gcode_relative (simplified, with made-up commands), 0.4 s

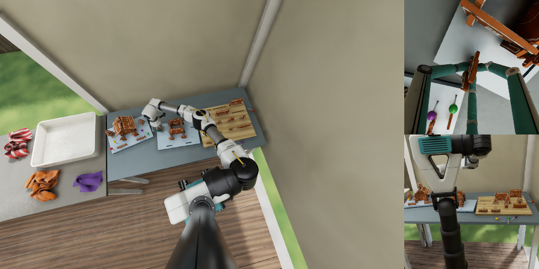R 601 95 51, 0 0 -100, -97 23 0, 1, tips 0 -10 199, 4 4 198, -4 4 199. Base. Camera 29 -26 1185, 33 -14 -93, -40 -92 0

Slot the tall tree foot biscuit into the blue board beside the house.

G91 G1 X-0.9 Y-0.2 Z-6.4 A-0.7 B-0.4 C0.0 S25.0
